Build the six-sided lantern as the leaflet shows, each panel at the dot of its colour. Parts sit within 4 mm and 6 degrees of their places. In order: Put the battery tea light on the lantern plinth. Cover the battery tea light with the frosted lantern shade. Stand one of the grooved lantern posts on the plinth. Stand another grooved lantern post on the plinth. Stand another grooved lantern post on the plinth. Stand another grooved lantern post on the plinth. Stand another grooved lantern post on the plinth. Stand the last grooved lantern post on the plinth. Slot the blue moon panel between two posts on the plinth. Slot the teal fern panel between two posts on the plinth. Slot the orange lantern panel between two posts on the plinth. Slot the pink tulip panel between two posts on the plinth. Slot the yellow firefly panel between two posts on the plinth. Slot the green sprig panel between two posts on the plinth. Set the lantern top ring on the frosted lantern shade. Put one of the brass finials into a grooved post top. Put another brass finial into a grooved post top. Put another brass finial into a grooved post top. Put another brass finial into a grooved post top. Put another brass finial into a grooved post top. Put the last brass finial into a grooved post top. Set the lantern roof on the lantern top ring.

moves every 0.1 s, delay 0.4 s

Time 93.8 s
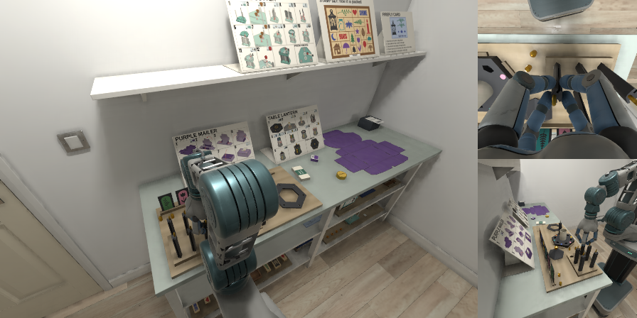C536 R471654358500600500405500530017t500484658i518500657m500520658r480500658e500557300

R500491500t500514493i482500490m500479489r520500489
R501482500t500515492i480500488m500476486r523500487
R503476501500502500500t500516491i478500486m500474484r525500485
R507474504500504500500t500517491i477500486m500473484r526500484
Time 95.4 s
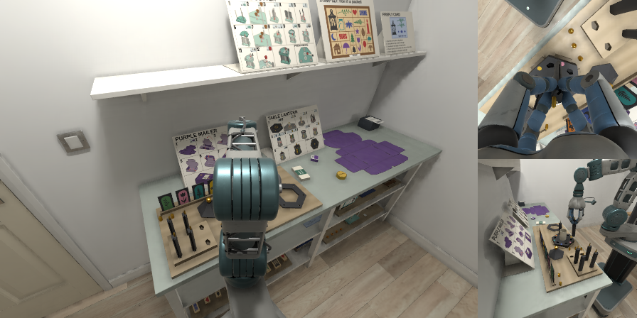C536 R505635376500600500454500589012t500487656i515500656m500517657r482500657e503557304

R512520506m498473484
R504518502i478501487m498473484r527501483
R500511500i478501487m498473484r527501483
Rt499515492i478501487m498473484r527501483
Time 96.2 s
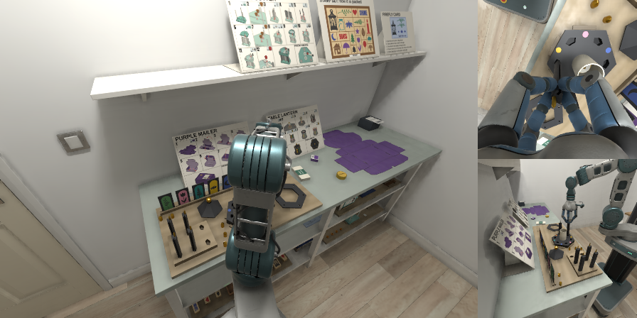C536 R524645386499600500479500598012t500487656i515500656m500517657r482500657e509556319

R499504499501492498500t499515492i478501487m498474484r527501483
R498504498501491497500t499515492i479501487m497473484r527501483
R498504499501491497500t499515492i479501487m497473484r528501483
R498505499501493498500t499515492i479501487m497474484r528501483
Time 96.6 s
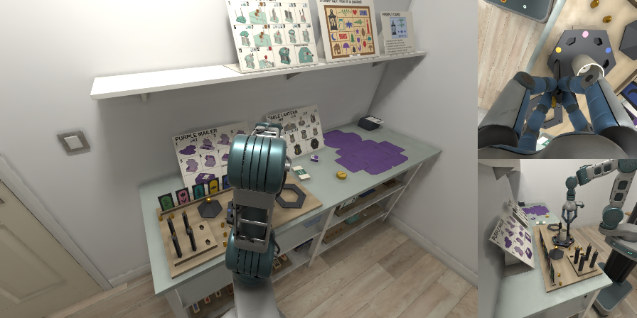C536 R524645385500600501476499597012t500486657i515500656m500517657r482500657e509556319

R499505499t499515492i479501487m497474484r528501483
R500505500t499515492i479501487m497473484r528501483
R500505500t499515492i479501487m497473484r528501483
R500505500t499515492i479501487m497473484r528501482
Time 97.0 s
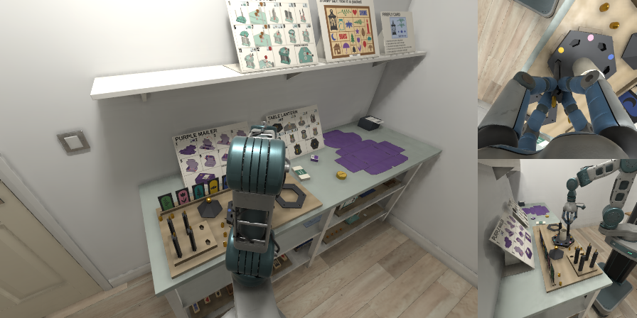C536 R523647385503600502464499593012t500486657i515500656m500517657r482500657e508556318

R500505500t499515492i479501487m497473484r528501482
R500505500t499515492i479501487m497473484r528501482
R500505500t499515492i479501487m497473484r528501482
R500505500t499515492i479501487m497473484r528501482
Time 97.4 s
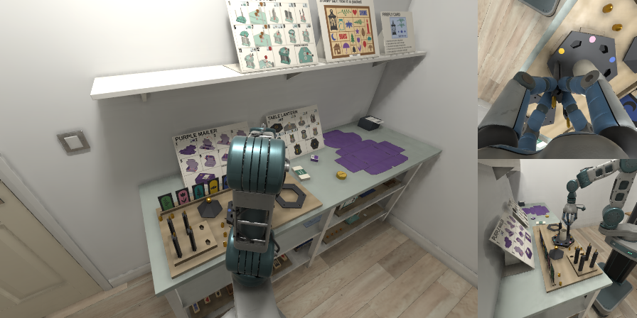C536 R523649385504600502464499593012t500486657i515500656m500517657r482500657e508556318

R500506500t499515492i479501487m497473484r528501482
R500506499t499515492i479501488m497473484r528501482
R500505499t499514492i479501488m496473484r528501482
Rt499514492i479501488m496473484r528501482
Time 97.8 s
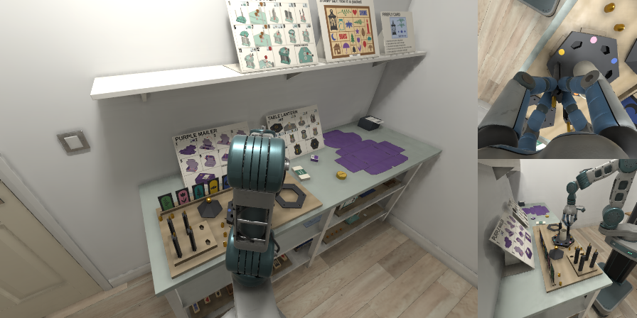C536 R523651385504600502464499593012t500486657i515500656m500517657r482500657e508556319

Rt499514492i479501488m496473484r528501482
Rt499514493i479501488m496473484r528501482
Rt499514493i479501488m496473484r528501482
R500500500t499514493i479501488m496473484r528501482
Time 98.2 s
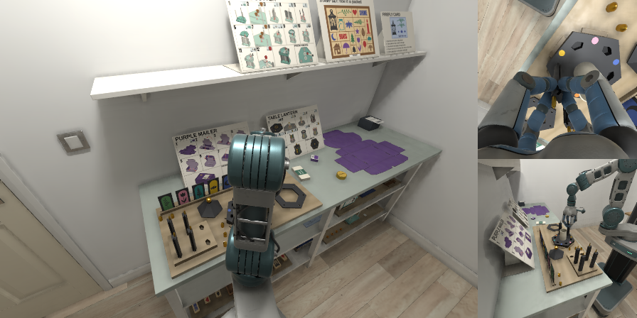C536 R523653385504600503464499593012t500486656i515500656m500517657r482500657e509556320

Rt499514493i480501488m496473484r528501482
Rt499514493i480501488m496473484r528501482
Rt499514492i480501488m496473484r529501482
Rt499512494i482501490m497477487r525501485
R500501500t500505497i492501496m498490495r511501494
R500502500t500499500i501500500m500501500r499500500
Rt500497500i503500500m500503500r497500500
R499503500t500495500i505500500m500504500r496500500
Rt500490500i509500500m500507499r493500499
R500500500i507500501m500507500r493500500
Rm500503500r497500500
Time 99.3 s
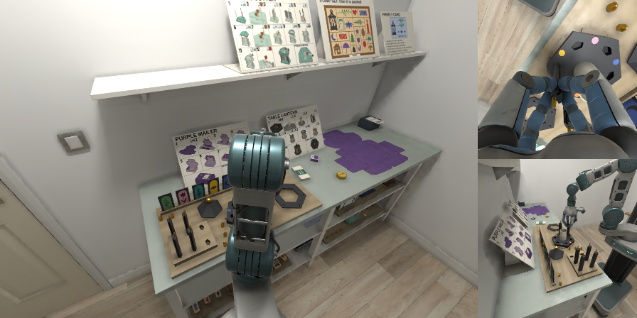C536 R523654385504600503464499593015t500485657i516500656m500519658r479500658e509556320

Rt500498501r501500501
hold
R500498500
R500491500499500501500
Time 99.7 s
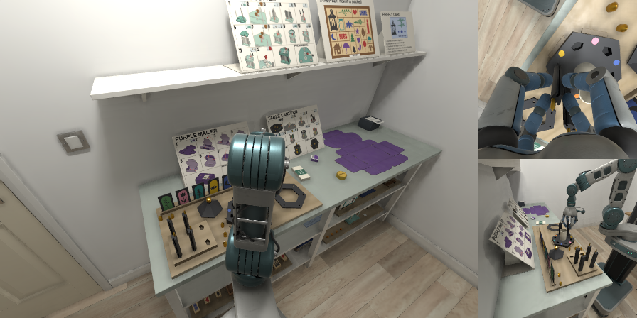C536 R523654385504600502464499593030t500476657i523500657m500525657r473500657e509556320

R500482500498500503500
R498473500498500503500
R496466500
R488467498499499501500
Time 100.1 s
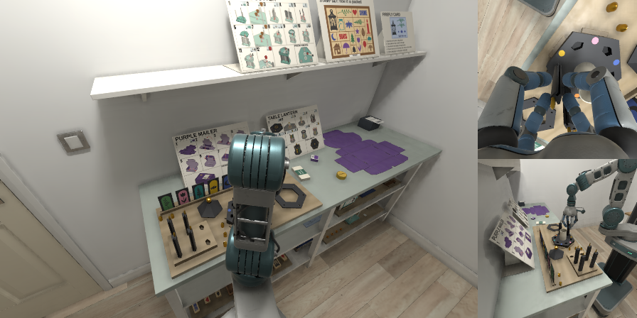C536 R523652385503600502464499593031t500475658i524500657m500525657r475500658e509556320

R479474495
R467484493500492500500
R455492490500482500500
R449497488499475500500
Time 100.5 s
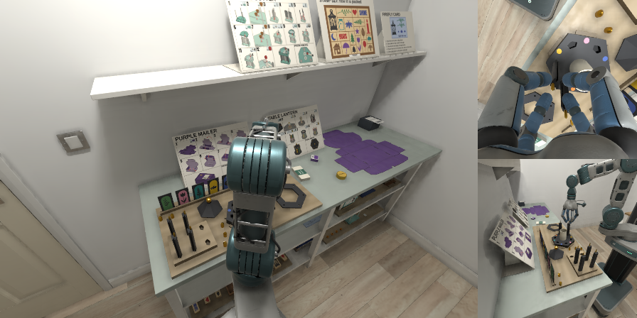C536 R521640385500600500464500593031t500475658i524500657m500525657r475500658e508556316

R448500487499471500500
R447501487500469501500
R447502487500468501500
R447503487500469500500
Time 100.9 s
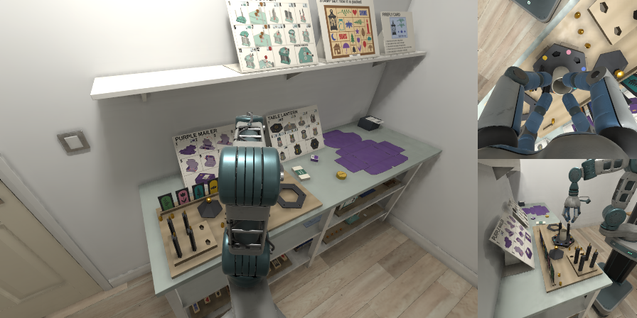C536 R506635381500600500448500585031t500475658i524500657m500525657r475500658e505556311

R448504487500471500500
R448506487499479501500
R449510488499489501500
R452516490
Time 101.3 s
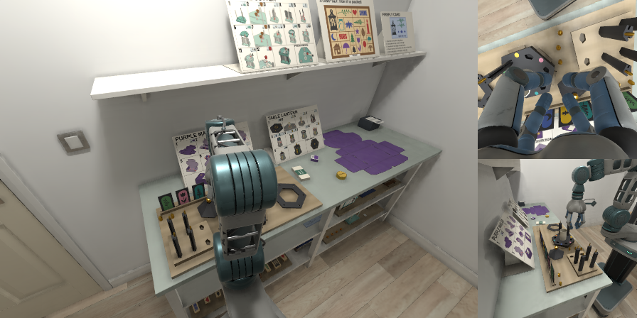C536 R481636375501600500413500549031t500475658i524500657m500525657r475500658e500556307

R457522491
R469526493
R483528496
R494525499
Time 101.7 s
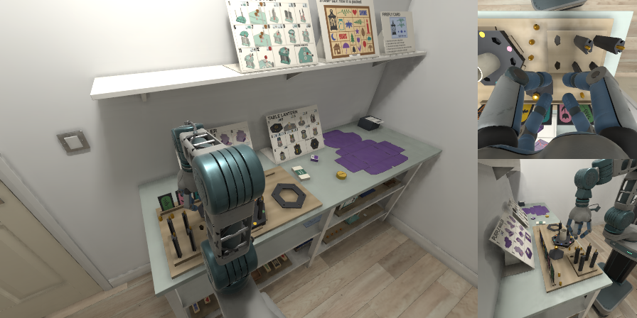C536 R462639371501600499405501530031t500475658i524500657m500525657r475500658e496556309

R499520500501500501500
R501512500
R501505500
hold
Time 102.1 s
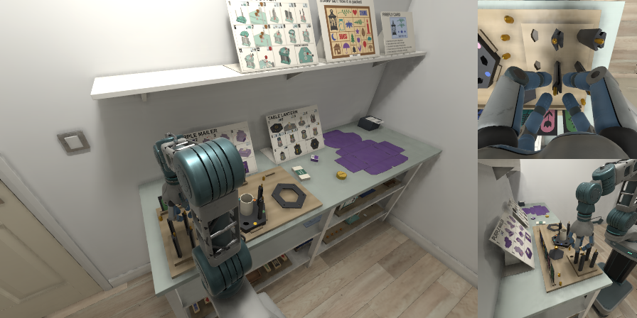C536 R450651369500600499405501530031t500475658i524500657m500525657r475500658e487556315

hold
Rt500504500i498500501m500497501r505500500
Rt500506500i496500501m500496501r506500500
Ri496500500m500495500r506500499
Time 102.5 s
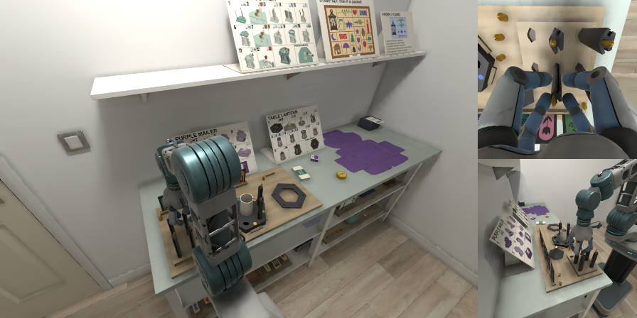C536 R450655369500600500405500530031t500475658i524500657m500525657r475500658e486556316

Rt500506500i494500500m500494500r506500500
Rt500506500i494500500m500494500r506500500
Rt500506500m500494500
Rt500505497i492500496m500492496r508500496
Rt500511493i482500490m500481489r518500489
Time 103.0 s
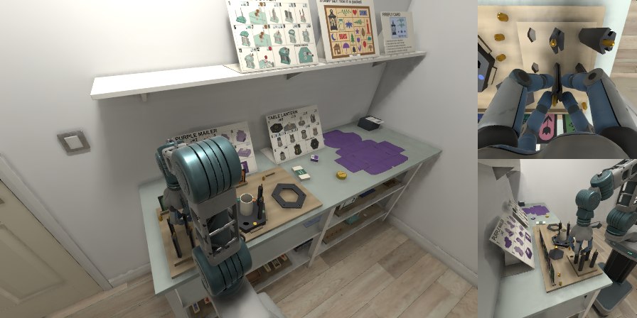C536 R450655369500600500405500530022t500480658i521500658m500521658r480500658e487556316

R500500500t500517489i473500483m500472482r526500482
R500493500i474500483r526500483
R500484500
R503477502500499500500
R507474505500498500500
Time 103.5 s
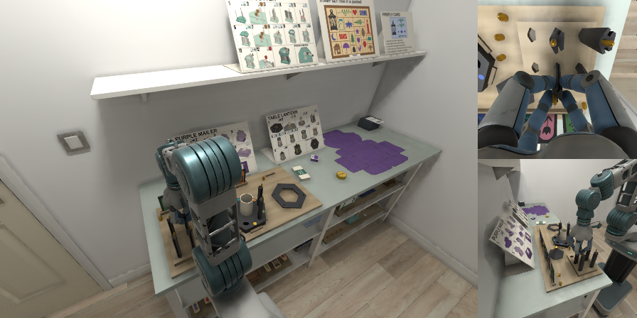C536 R450655369500600500405500530015t500484657i518500658m500518658r484500658e487556316

R516474513500493500500
R527476522500487499500
R537482529499482499500
R542487532499478500500
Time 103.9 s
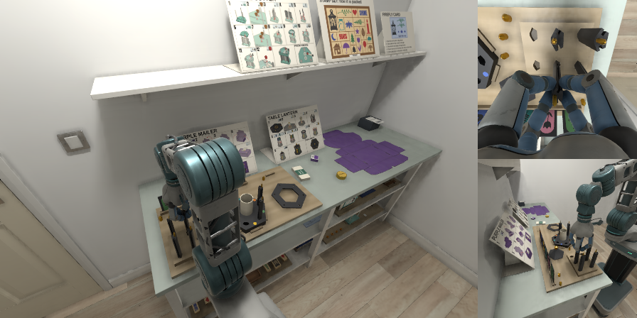C536 R451647369500600500404499529014t500484657i517500657m500518658r484500657e490556313

R543491532500476500500
R544494532500476500500
R544497532500476500500
R545499533501476500500
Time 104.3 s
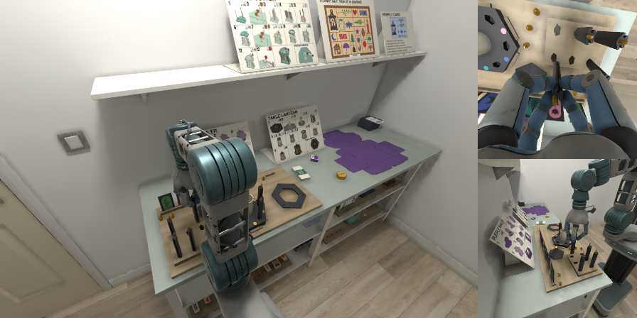C536 R461639377500600500401500513014t500484657i517500657m500518658r484500657e494556315

R545500532501476500500
R545500531501476500500
R544501531500477500500
R543503530501479499500
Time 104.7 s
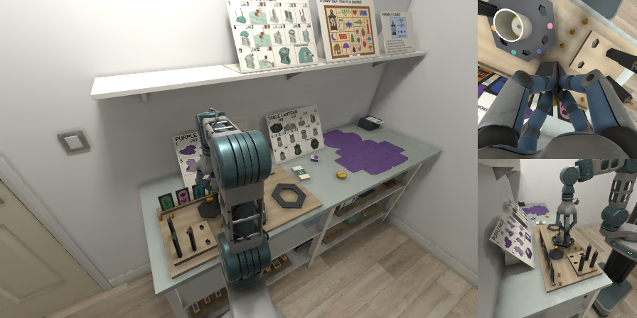C536 R480636391500600499402500478014t500484657i517500657m500518658r484500657e502556324

R534509524501484499500
R524514516501490500500
R513518509
R505519504
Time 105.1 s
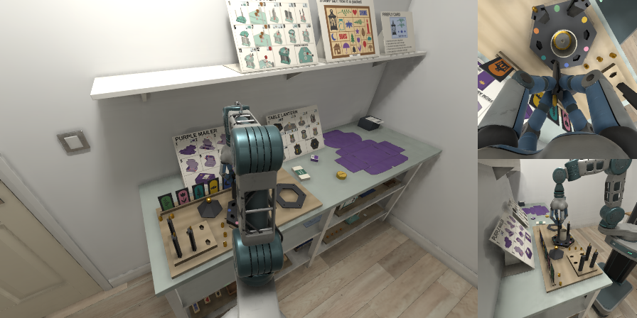C536 R502636406499600499418499442014t500484657i517500657m500518658r484500657e512559337

R500513500
hold
hold
hold
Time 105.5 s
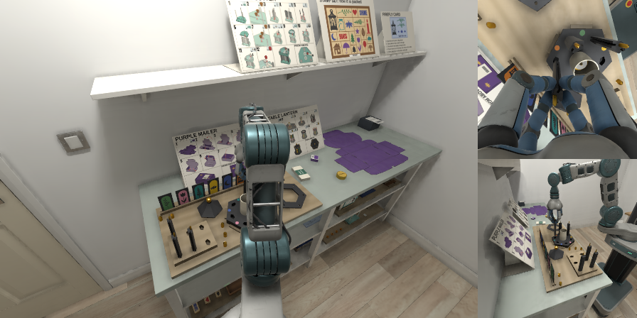C536 R511642412500600500426499433014t500484657i517500657m500518658r484500657e515561341

hold
R500502500
R500504500500499500500
R499505500
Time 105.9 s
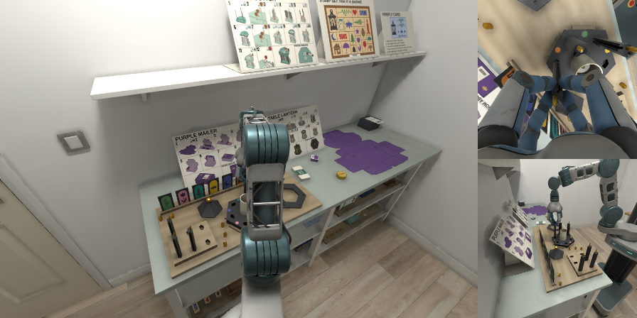C536 R511645412500600500426500433014t500484657i517500657m500518658r484500657e515561342

R499505500
R499505500
R500505500
R500505500
R500505500
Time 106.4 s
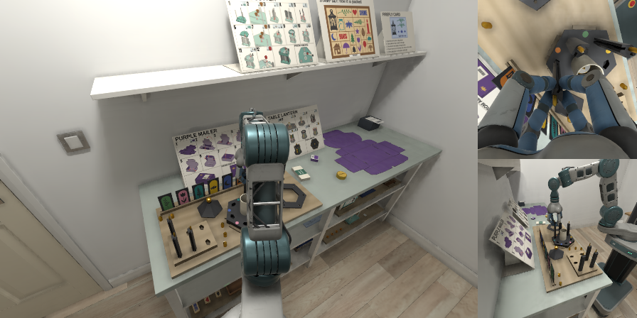C536 R511646412500600500427500432014t500484657i517500657m500518658r484500657e515561342

R500505500
R500505500
R500505500
R500505500t500515492i475501484m500473482r525501484
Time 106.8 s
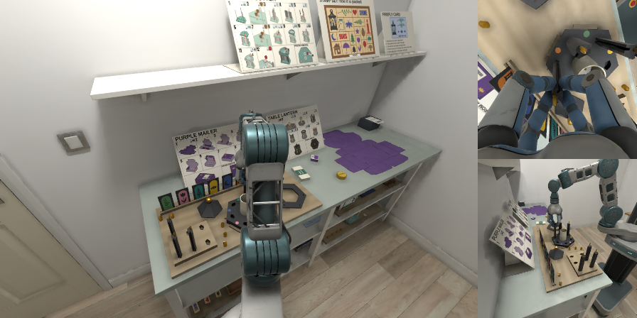C536 R510649412500600500427500432014t500484657i517500657m500518658r484500657e515561343

R500505500
R500506500
R500506500
R500505500
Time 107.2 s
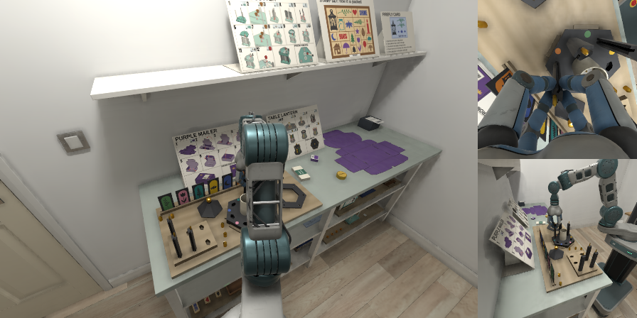C536 R510651412500600500427500432014t500484657i517500657m500518658r484500657e515562344

hold
R500502499i475501485m500473483r525501485
Ri475501485r525501485
R500500500i475501485r525501485
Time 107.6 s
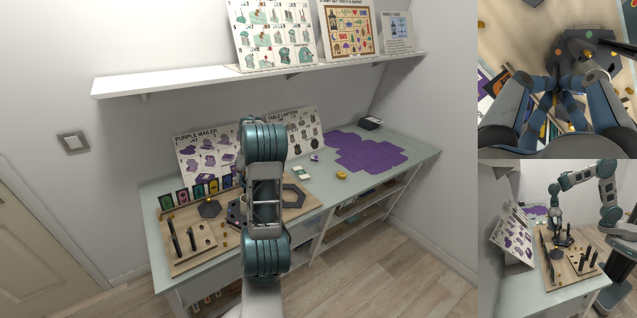C536 R510653412500600500427500432014t500484657i517500657m500518657r484500657e514562345

Ri475501485r525501485
Ri475501484r525501484
Ri475501485r525501484
Ri475501485r525501484
Ri475501485r525501484
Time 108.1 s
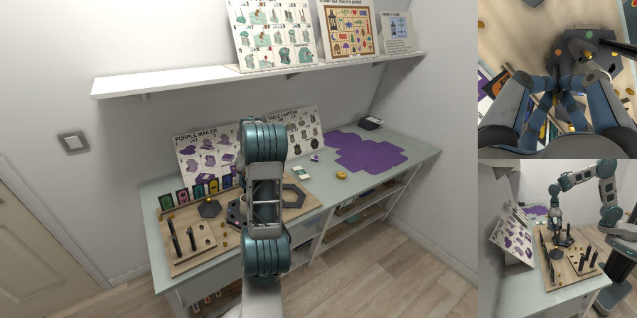C536 R511654412500600500427500432014t500484657i517500657m500518657r484500657e514562345

Rt500512493i478501487m500476486r522501487
Rt500505497i490501495m500490495r509501495
R500501500t500499500i501500500m500501500r499500500
Rt500497500i503500500m500503500r497500500
R500500500t500496500i505500500m500504500r496500500
R500492500t500492500i507500500m500506500r493500500
R500482499m500506500r493500500
R499471497i503500500m500503500r495500500
R497464495r498500500
R491465488i499500500
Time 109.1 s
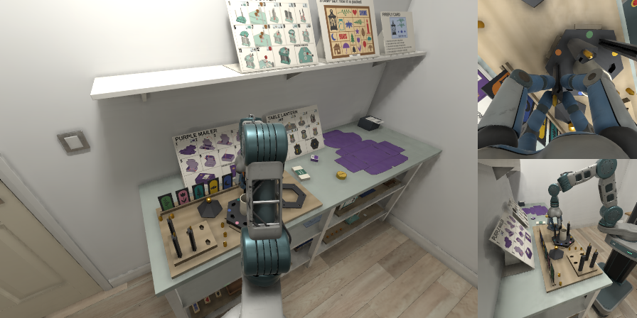C536 R511654412500600500427500432020t500481657i521500657m500521657r481500657e515562345

R485472480499501500500
R477482470499510500500
R470491462500521500500
R466496457500529500500
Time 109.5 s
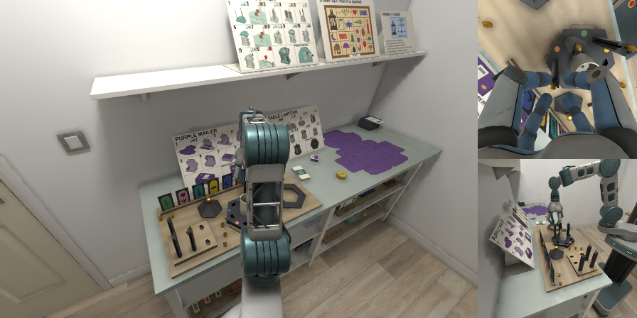C536 R510641410500600501426500432032t500475657i526500657m500525657r475500657e514559338

R465499456499532500500
R464502457499533500500
R463503457499534500500
R463504457499534500500
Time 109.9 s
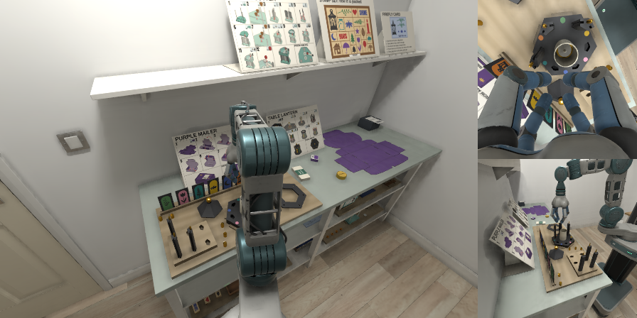C536 R499634397500600501414500448032t500475657i525500657m500525657r475500657e510556323

R463505458499533500500
R463508459499527500500
R462511460499518500500
R465516462499510501500
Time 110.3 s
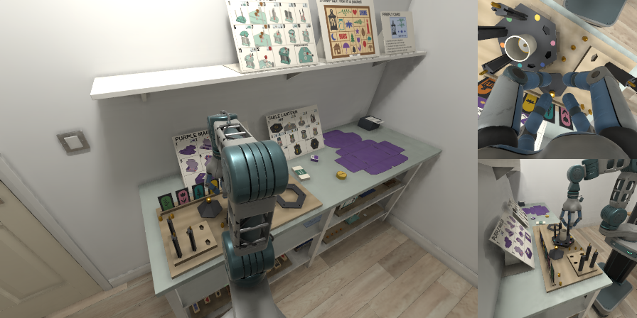C536 R484634378500600501400500495032t500475657i525500657m500525657r475500657e504556308

R468522466
R477526475
R487528486499499500500
R495526494
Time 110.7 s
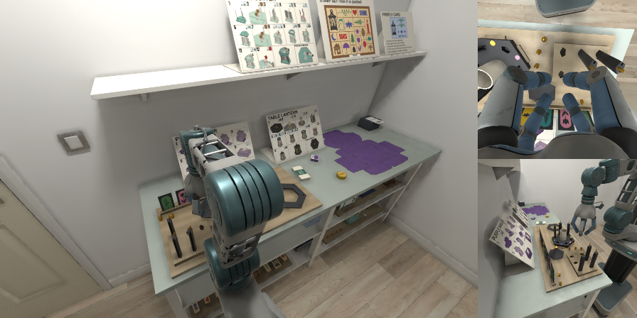C536 R468638361501600501404500529032t500475657i525500657m500525657r475500657e501558298

R499522498
R500513500
hold
hold
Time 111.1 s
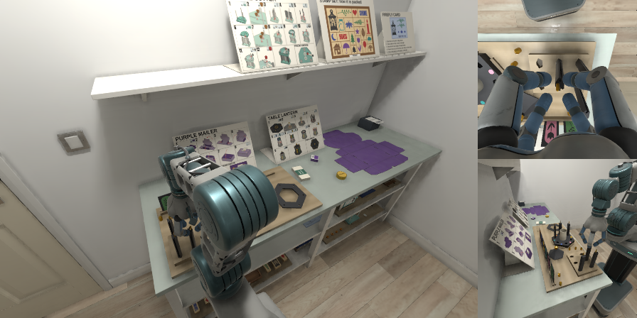C536 R459648353500600500405500531032t500475657i525500657m500525657r475500657e498558298

hold
Rt500502500i497500500m500496500r503500500
Rt500504500i496500500m500495500r504500500
Ri496500500m500495500r504500500
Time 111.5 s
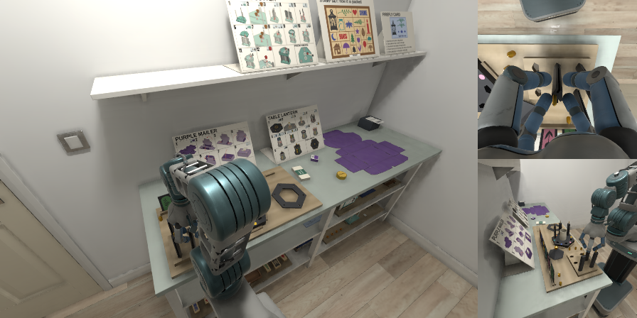C536 R459654352500600500405500530032t500475657i525500657m500525657r475500657e497557300

Rt500504500i496500500m500495500r504500500
Rt500504500i496500500m500495500r504500500
Ri496500500m500495500r504500500
Rt500504500i496500500m500495500r504500500
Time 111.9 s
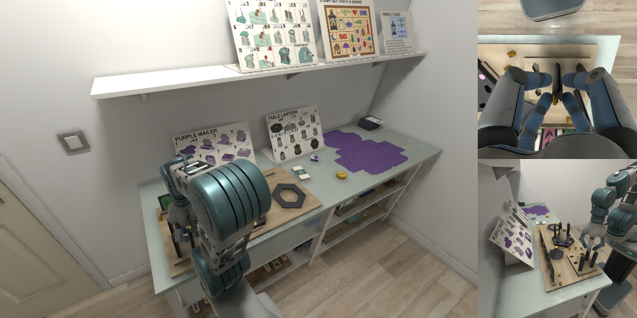C536 R459654352500600500405500530025t500478657i522500657m500521657r478500657e497557300

Rt500501500i497500499m500496499r503500499
Rt500508496i487500493m500486492r513500493
Rt500514492i478500487m500477486r522500487
Rt500517490i475500484m500474483r526500484
R500493500t500516491r525500485
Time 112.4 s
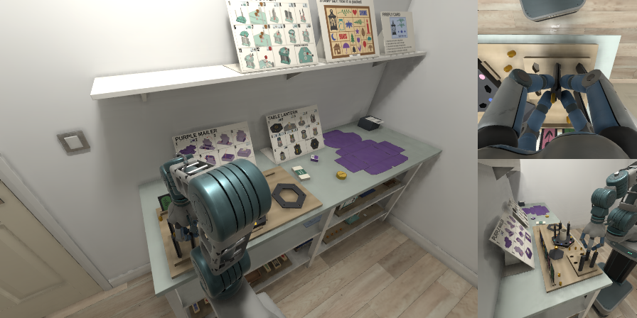C536 R459654352500600500405500530017t500481658i518500658m500518659r481500658e497557300

R500484500
R502475500500502500500t500515492i476500486
R504469502500506500500
R511465507500516500500
